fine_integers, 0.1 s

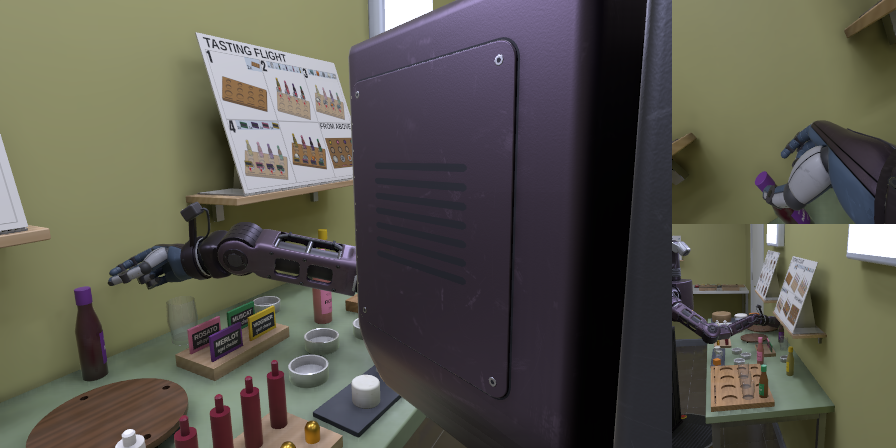R 600 212 1002, 5 96 -27, 100 -5 0, 25, tips 12 13 104, 13 65 105, 5 36 62, -9 34 55, -18 32 50. Base. Camera -114 217 1178, 87 -47 -18, -48 -87 -4
60016,21167,100226,-14542,-13747,-10986,2498,1250,1318,10430,1271,6516,10505,533,3636,6221,-852,3369,5543,-1764,3247,4977,0,0,0

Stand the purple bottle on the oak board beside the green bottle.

60128,22100,99060,-14635,-13557,-11155,2527,1256,1303,10430,1272,6586,10506,533,3669,6220,-861,3380,5501,-1733,3249,4974,-1,13,0
